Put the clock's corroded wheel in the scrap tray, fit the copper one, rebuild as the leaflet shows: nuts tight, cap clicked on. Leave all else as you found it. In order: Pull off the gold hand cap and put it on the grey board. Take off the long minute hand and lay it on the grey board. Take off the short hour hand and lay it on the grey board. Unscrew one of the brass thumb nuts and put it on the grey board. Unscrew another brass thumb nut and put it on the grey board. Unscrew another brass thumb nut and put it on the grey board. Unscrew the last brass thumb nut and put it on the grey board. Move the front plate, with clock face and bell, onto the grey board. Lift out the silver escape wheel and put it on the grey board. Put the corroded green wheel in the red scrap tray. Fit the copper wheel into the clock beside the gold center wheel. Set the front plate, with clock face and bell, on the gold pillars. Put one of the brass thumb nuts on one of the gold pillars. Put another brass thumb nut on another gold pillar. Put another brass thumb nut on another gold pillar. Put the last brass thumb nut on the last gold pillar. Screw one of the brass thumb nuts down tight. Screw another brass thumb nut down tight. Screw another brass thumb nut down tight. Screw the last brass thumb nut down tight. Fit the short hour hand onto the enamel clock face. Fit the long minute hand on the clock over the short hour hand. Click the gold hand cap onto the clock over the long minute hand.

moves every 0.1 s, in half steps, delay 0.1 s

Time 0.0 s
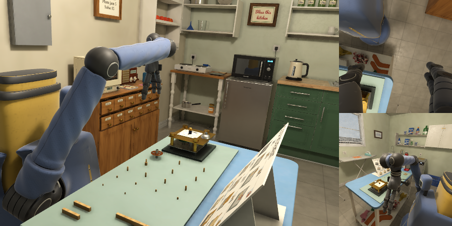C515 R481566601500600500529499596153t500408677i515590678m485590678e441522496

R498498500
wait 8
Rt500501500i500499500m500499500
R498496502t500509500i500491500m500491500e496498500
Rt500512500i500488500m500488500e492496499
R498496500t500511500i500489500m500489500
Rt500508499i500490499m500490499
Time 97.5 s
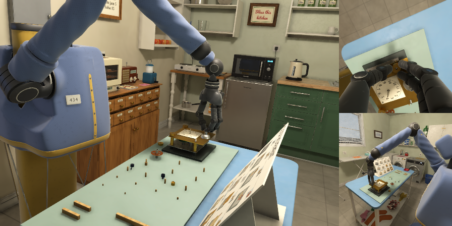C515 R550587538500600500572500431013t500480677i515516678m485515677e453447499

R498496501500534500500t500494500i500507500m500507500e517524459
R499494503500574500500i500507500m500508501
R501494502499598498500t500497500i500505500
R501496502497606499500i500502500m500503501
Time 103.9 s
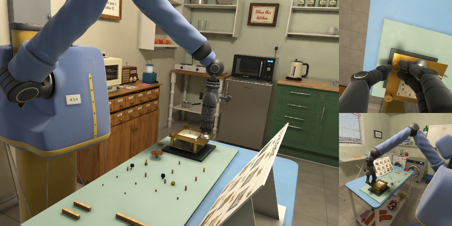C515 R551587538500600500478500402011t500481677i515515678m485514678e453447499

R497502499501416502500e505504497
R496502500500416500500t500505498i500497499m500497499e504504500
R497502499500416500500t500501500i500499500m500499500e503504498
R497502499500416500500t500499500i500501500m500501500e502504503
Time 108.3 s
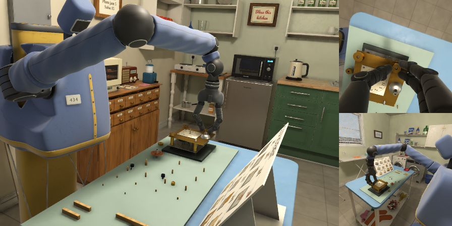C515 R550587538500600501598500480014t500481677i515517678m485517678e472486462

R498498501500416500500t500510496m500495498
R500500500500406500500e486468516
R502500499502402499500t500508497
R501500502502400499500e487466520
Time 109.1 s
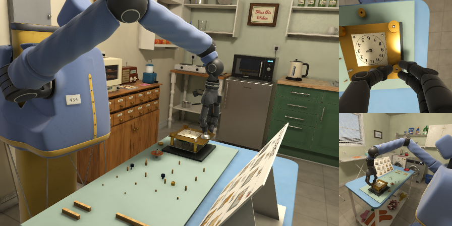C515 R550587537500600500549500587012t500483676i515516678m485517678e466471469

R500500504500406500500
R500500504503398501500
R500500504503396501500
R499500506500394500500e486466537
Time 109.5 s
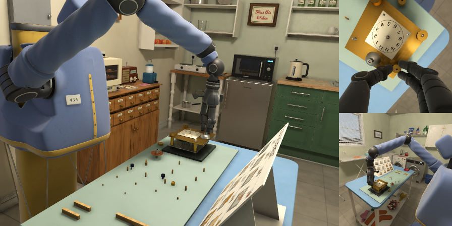C515 R551587537499600501471499596012t500482676i515516678m485517678e463464476

R499500506500394500500
R499500506500394500500e483466541
R496502505502394499500
R496502505502392499500e483468544
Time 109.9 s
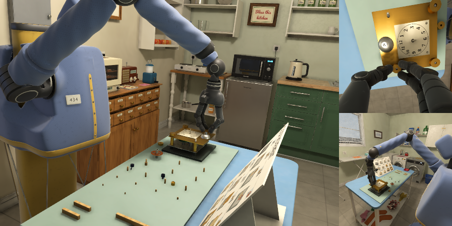C515 R551587537499600500416500555012t500482676i515516678m485516678e460458483

R496502505501390502500
R496500505501390502500
R495502503503398501500
R494502502502410499500e488480541
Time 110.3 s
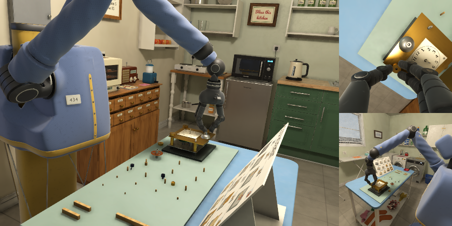C515 R551587538500600500406499467012t500482677i515516677m485516678e455449495

R494502502500414500500e491486531
R495502503500416500500e502500506
R496502500501416502500e506508487
R496502500501416502500e505506492
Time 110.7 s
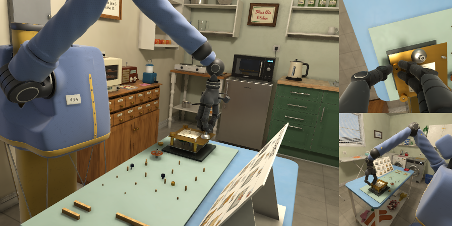C515 R551587538500600499438500421012t500482676i515516677m485516678e454447500

R496502500500416500500e503504493
R496502500500416500500e502502499
R494502499500416500500e502504496
R494502499500416500500e503502498
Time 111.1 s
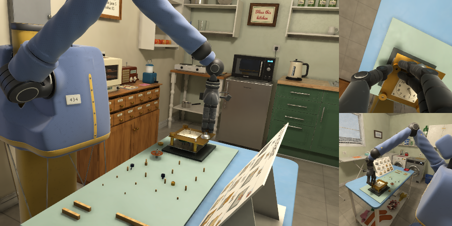C515 R551587538500600500505500400012t500482677i515516677m485516678e453447499

R496502498500414500500t500505498i500498499m500498499e503502501
R497502499500416500500t500501500i500499500m500499500e505504497
R497502499501418502500t500499500i500501500m500501500e503504501
R497500499501448502500t500497500i500503500m500503500e503504498
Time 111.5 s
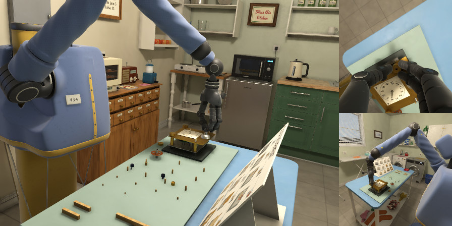C515 R550587538501600500563500423013t500481677i515516678m485517678e453447499

R497498499500492500500t500496500i500504500m500504500e508510483
R498496501499538498500t500495500i500506500m500507500e517524456
R499494503499576498500i500507500
R499494503498598501500i500504501
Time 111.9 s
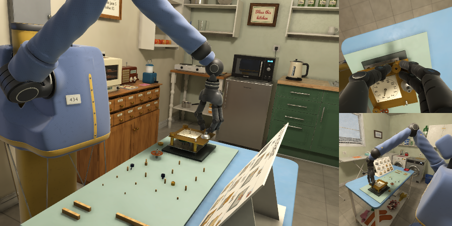C515 R550587538501600500560500420023t500476677i515521677m485521678e455450491

R501494502498606501500
R501498502498608501500
R499500503498608501500
R501498502497608499500
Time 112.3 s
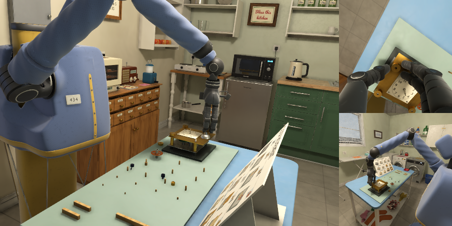C515 R550586538500600500494500400027t500475677i515524678m485524678e459456484

R501498502497608499500
R501498502497606499500
R498498501498604501500
R498498501500600500500e519538474
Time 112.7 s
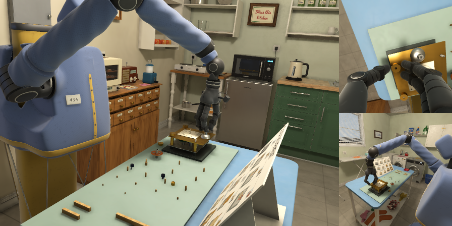C515 R551586538500600500418500443027t500475677i515524678m485524678e464467474

R500498500500592500500e514526484
R500498500497586499500e512520493
R498498501497592499500
R498500501500598500500e518536479
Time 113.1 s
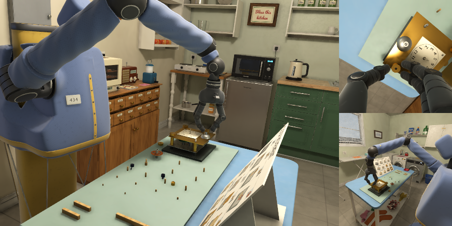C515 R551586537500600500400500501027t500475677i515524678m485524678e466470471

R500498500500602500500
R498498501498600501500
R497498502498598501500
R497500502500598500500
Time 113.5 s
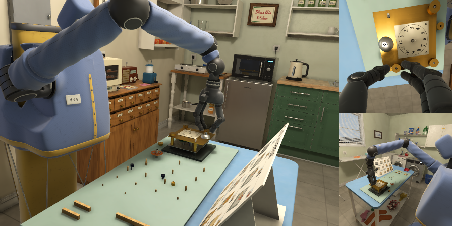C515 R551586537500600500434500575027t500475677i515524678m485524678e470480465

R498498501499600498500e514534484
R498498501498598501500
R498498504498596501500
R498498504500594500500e511528491
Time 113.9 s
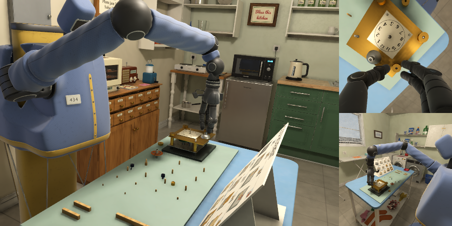C515 R550586537500600500493499600027t500475677i515524678m485524678e472485462

R498498501500590500500e502504499
R497498502500592500500e499496503
R498498504498594501500
R498500504500596500500e505512497
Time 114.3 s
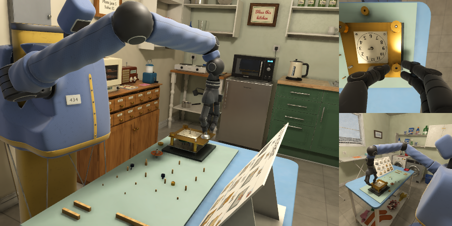C515 R550586537500600501566500575027t500475677i515524678m485524678e473488461

R498502501499590498500e502506496
R497500502499588498500t500505500i500495500m500497501e498490504
R498502504500592500500t500506500i500494500m500496501e500498504
R499500503500594500500t500506500i500494500
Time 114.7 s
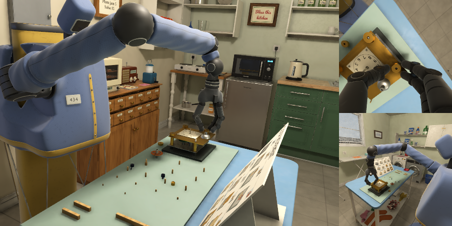C515 R550587537500600500597499525026t500476677i515523678m485524678e472487461

R499502503500566500500t500506500i500494500m500494500
Rt500501500i500494500m500494500
R499498503500504500500i500499499m500494499
Ri500500499m500494499
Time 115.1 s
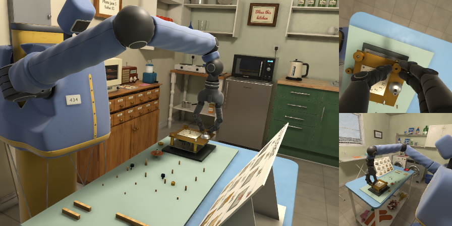C515 R550587538500600500598500478015t500480678i515517679m485517679e473490460

R499500503500496500500t500506498i500496498m500497498
R499500503500468500500t500509497i500493498m500496498e487462517
R498500501500434500500e480444524
R498498501500412500500t500509497m500496499
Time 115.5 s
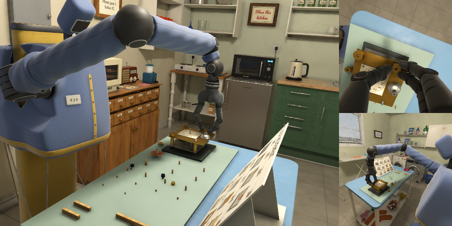C515 R550587538500600500600500494013t500481677i515516678m485516678e471483463

R500498500500404500500t500509497i500493498m500495498e490470514
R500498500502400499500t500509497m500494498
R501500502502400499500e487468517
R501500502500400500500
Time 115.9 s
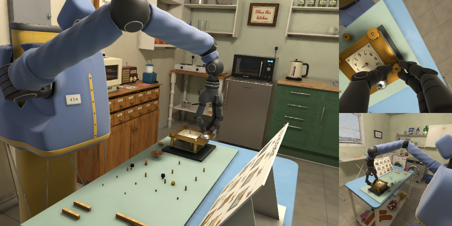C515 R550587537500600501579500561012t500482677i515516678m485516678e468476466

R499498503500406500500
R501500502500412500500
R501500502500410500500
R499498503502404499500
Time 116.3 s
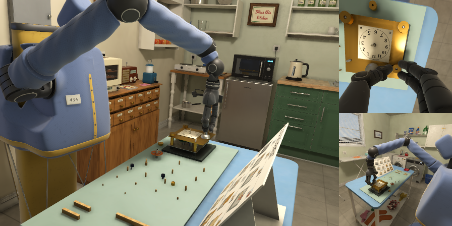C515 R550587537500600500521500598012t500482677i515516678m485516678e465470471

R499500503503398501500
R500500504500396500500
R499500506500396500500e487466539
R498500504500396500500
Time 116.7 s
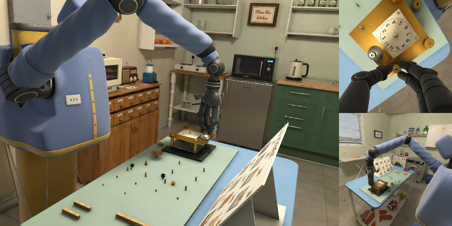C515 R551587537500600500456500590012t500482677i515516678m485516678e463465475

R498500504500394500500e485466540
R498502504503392501500
R498500504503392501500e483468544
R498500504502390499500
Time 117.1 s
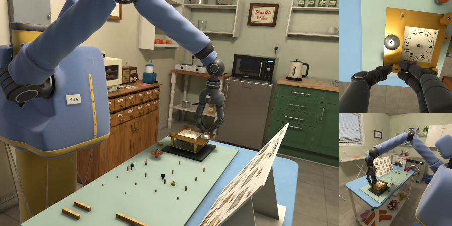C515 R551587537499600500405500531012t500481677i515515678m485516678e460457484

R496500505500390500500
R495502503500390500500
R495502503502392499500e485476547
R495500503503402501500e493488523
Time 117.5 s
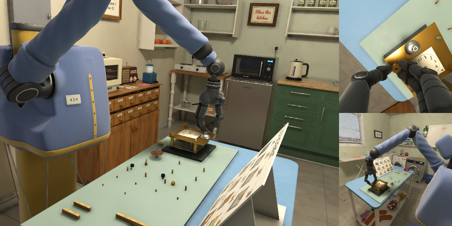C515 R551587538500600499413499451012t500481677i515515678m485516678e455449495

R496500500501410502500e503502501
R496502500500416500500e505508492
R496502500500416500500e502502499
R496502500500416500500e502504496
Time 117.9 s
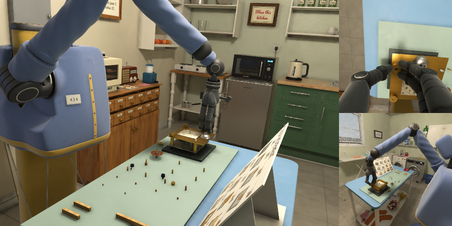C515 R551587538500600500465500406012t500481677i515515678m485516678e454448499

R496502500500416500500e503502498
R496502500500416500500e503504498
R496502500500416500500t500506498i500496499m500497499e503504498
R497502499501414502500t500501500i500499500m500499500e502504499
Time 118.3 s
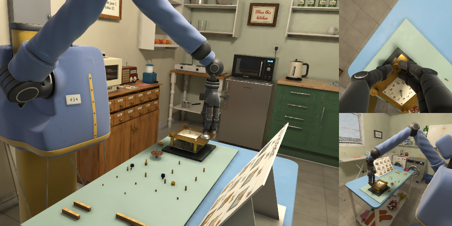C515 R550587538501600499527499404012t500481677i515516678m485516678e453447499

R497502499501418502500t500499500i500501500m500501500e502502503
R497500499500446500500t500497500i500503500m500503500e505504497
R498498501500486500500t500496500i500504500m500504500
R498496501500536500500t500494500i500507500m500507500e514518470
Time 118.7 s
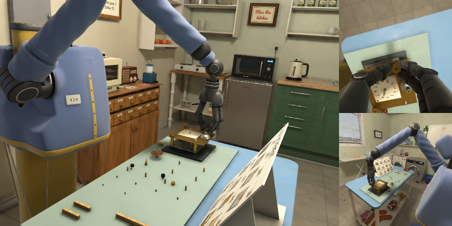C515 R550587538500600500573500432016t500479677i515518679m485517678e453447499

R499494503500580500500t500496499i500507499
R501494502499602498500i500504499
R501496502497610499500
R499496503498610501500
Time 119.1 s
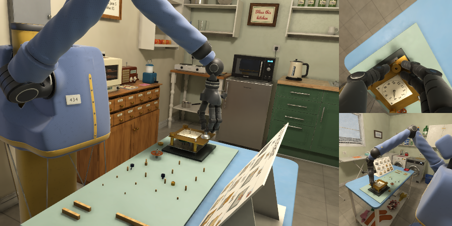C515 R550586538501600500533500406027t500474677i515524678m485523678e456451490

R500498504498608501500
R501498502498610501500
R501498502497610499500
R499500503497608499500
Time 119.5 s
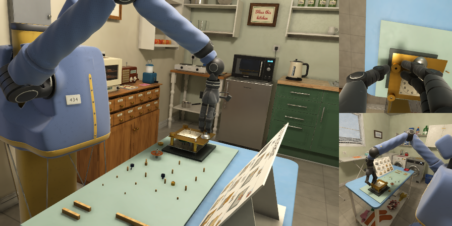C515 R551586538500600500453500412027t500474676i515524678m485524678e460459481

R499500503498606501500e521540470
R500498500500598500500
R500498500497590499500
R498498501498586501500e514524489
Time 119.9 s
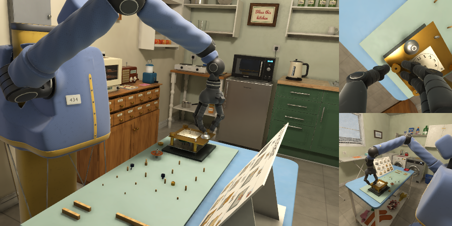C515 R551586538500600500404500471027t500474676i515524678m485524678e464467473

R499498503498592501500
R498498501497598499500e514530482
R497500499499602498500
R497498499500600500500
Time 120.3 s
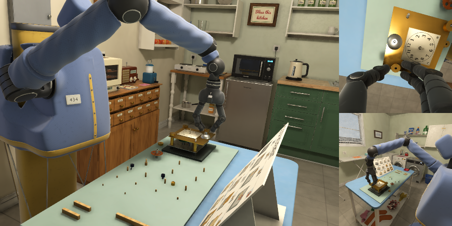C515 R551586538500600500408500539027t500474676i515524678m485524678e467473470

R498498501498598501500e515536483
R499498503498598501500
R498498504498598501500
R497500499500598500500e512534485
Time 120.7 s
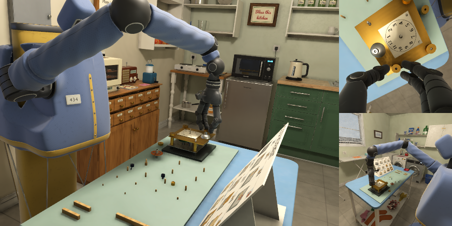C515 R551586537500600500459500591027t500474676i515524678m485524678e470480465

R498498501499598498500
R497498502500600500500
R497498502498598501500e510522494
R498498501498594501500e500496504
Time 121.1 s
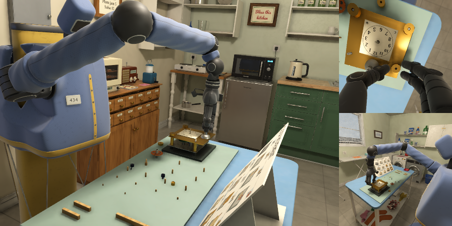C515 R550586537500600501541499591027t500474676i515524678m485524678e473488461

R498496504500588500500
R498498504500586500500e507516496
R499502503500586500500e504508500
R499502503499588498500t500504500i500496500m500495500
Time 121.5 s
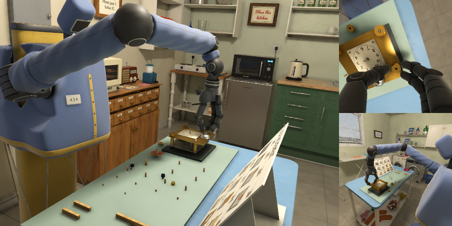C515 R550586537500600501589500546027t500474676i515524678m485524678e473488461

R498502504499588498500e504508500
R499502503500586500500t500504500e500494507
R498500504500564500500t500504500i500496500m500495500
R499500503500530500500t500504500i500496500m500495500
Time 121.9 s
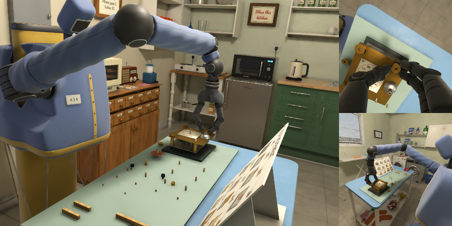C515 R550587538500600500599500485019t500478676i515521678m485519678e473488461

Rt500504500i500496500m500495500
R498498501t500499500i500496500m500501500
R498498501t500501499i500501500m500499499
R499498503500476500500t500504498i500498499m500496498e491468515
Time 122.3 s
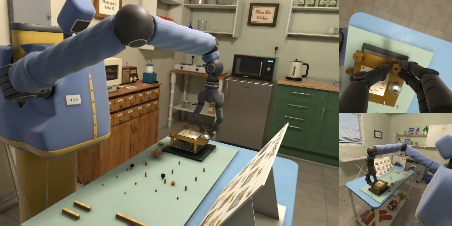C515 R550587538500600500597500478016t500479677i515518678m485517679e473489461

R498500501500438500500t500507498i500497499m500494498e481444526
R498496501500414500500t500507498i500496499
R498498501500404500500t500507498i500496499m500495499e488470515
R500498500500402500500t500507497i500495498m500494498
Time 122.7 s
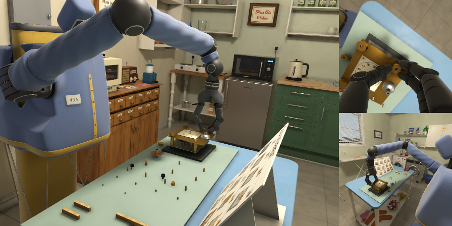C515 R550587537500600500597500525014t500481676i515517678m485516678e469479465

R500498500500400500500e487468520
R500498500501400502500
R501498502501406502500t500507498e488468522
R499498503502410499500e492480514
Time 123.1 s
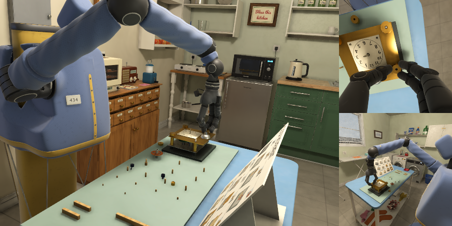C515 R550587537499600500554500584013t500481676i515516677m485516678e466471470

R499498503502412499500
R499498503500406500500
R499498503500400500500
R499498503500396500500e487466532
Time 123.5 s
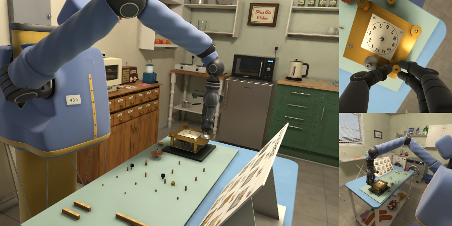C515 R550587537500600500497500600013t500481676i515516677m485516678e464467473

R499498503501396502500
R498500504501396502500e484466538
R498500504502396499500
R498498504502394499500
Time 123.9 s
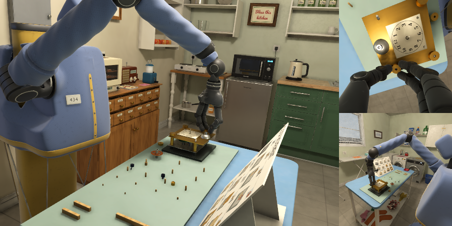C515 R551587537499600500427499569013t500481676i515516677m485515678e461460481

R498500504502392499500e484468546
R498500504500390500500
R497498502500390500500
R497500502503400501500
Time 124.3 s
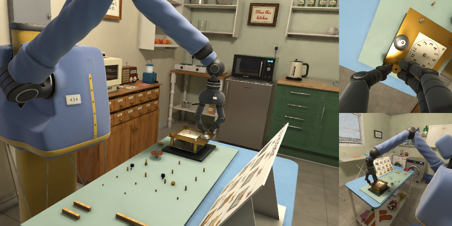C515 R551587538500600499400500495013t500480676i515516677m485515677e457452491

R497500502503410501500
R497500502500414500500e495492522
R497500502500416500500e502500506
R497500502502416499500e503504493
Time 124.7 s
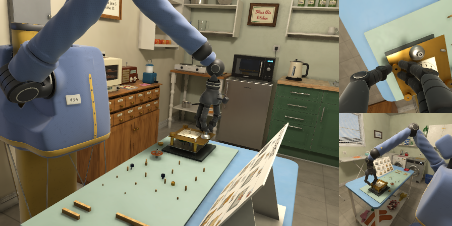C515 R551587538500600499428499431013t500481676i515516677m485515678e454448499

R497500502502416499500e501502497
R497500499500416500500e503504498
R498500501500414500500e504504500
R498500501500416500500e503504498
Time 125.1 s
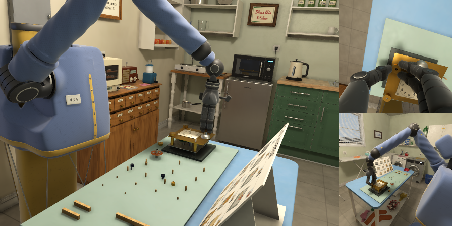C515 R550587538500600500483500402013t500481676i515516677m485515678e454447499

R496500500500416500500e502504496
R496500500500416500500e502502499
R498500501500416500500e504504495
R498500501500420500500
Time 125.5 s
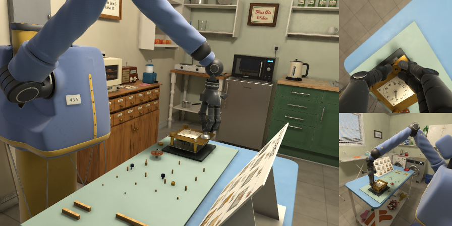C515 R550587538501600500552499415013t500481676i515516677m485515678e453447499

R497500499501448502500
hold
hold
hold
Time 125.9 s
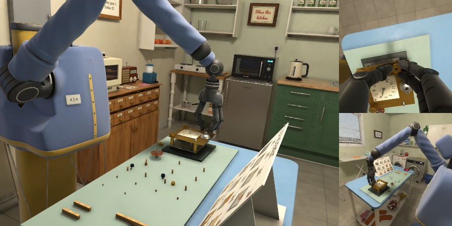C515 R550587538500600500576500435013t500481676i515516677m485515678e453446501

R499498503
hold
R499492503t500506498i500497499m500496499
R498484501t500505498i500498499m500497499
R498478501
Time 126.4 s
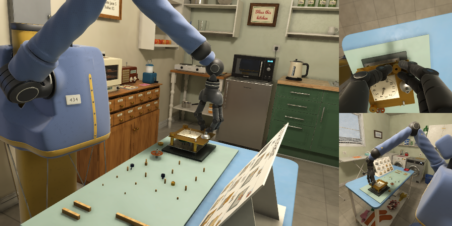C515 R550586538500600500576500434013t500481676i515516677m485516678e452446501

R497474502499502498500
R487462506499514498500i500497499m500496499
R473454510500532500500
R442460520500560500500
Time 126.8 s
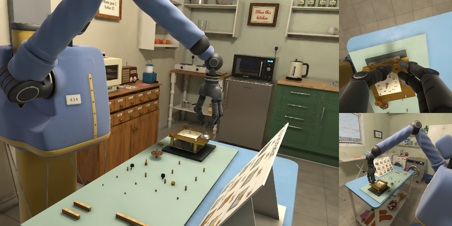C515 R547579539501600500567499426013t500481676i515517677m485517678e448442499

R412474529500580500500t500505498i500496499m500494498e475492431
R400494532500584500500t500506498i500495499e494516407
R400512532498584501500t500507498e504526412
R408530530499580503500m500494498e512528436
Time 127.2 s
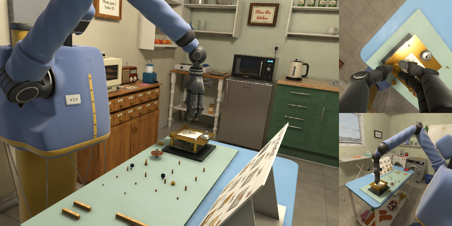C515 R530576544501600500520500402013t500481676i515517677m485516678e444441486

R413546531499578503500i500495498
R421560528499572503500
R443572522498556501500
R465578515500538500500
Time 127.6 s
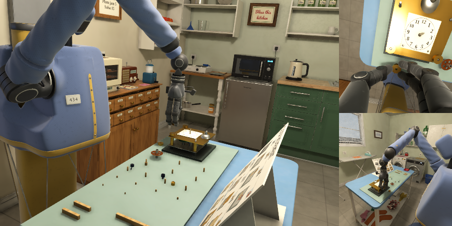C515 R511590550501600499462500408013t500481676i515516677m485516678e449451473

R482570509501520502500e539542494
R493552504
R498536501
R498526501t500506497
